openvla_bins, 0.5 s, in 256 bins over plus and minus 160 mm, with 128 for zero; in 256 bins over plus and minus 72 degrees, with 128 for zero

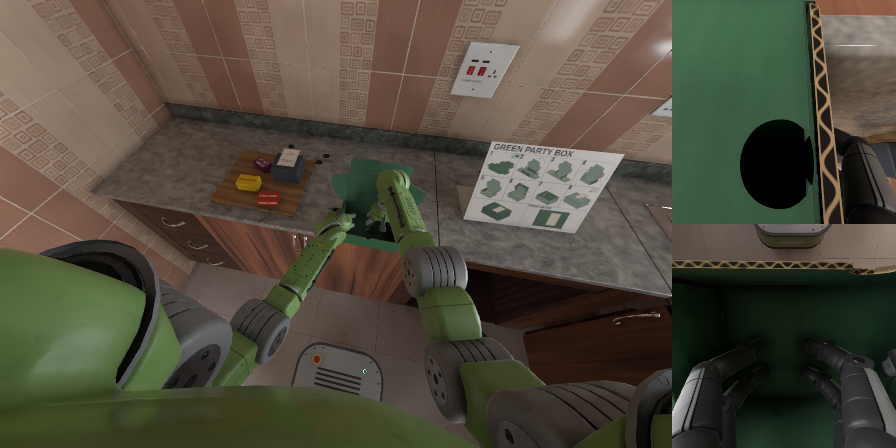R 168 19 872, 0 55 84, -98 -16 10, 35, tips 18 -25 146, 18 26 146, -18 26 146, -18 -25 147. L 29 -36 894, 19 -26 95, -97 -19 14, 16, tips 19 18 145, 18 -14 142, -18 -13 144, -18 18 145. Base. Head 12 56. Camera 1632, 0 -56 -83

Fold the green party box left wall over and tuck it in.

128 128 128 128 128 128 88 128 128 129 128 129 128 128 128 128 128 128 128 128 120 118 128 128 128 70 128 129 129 128 124 130 128 126 128 128 129 129 128 128 128 128 128
